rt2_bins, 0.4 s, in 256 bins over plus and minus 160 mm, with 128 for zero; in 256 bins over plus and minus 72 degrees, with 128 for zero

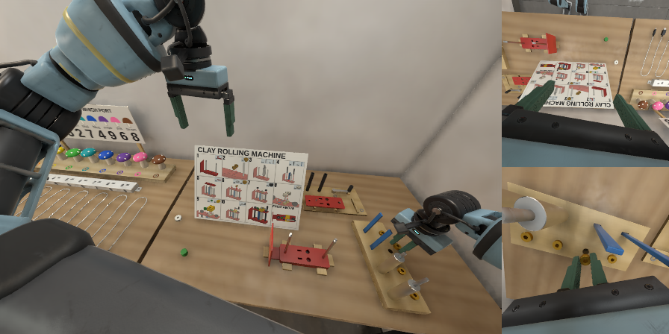R 514 -350 75, 1 1 -100, 75 66 1, 18. L 440 235 435, 0 0 -100, 0 100 0, 110. Base. Camera 136 26 616, 72 24 -65, 31 -95 0

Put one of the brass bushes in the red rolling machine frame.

0 99 141 201 128 128 133 234 128 128 128 128 128 128 0 128 128 128
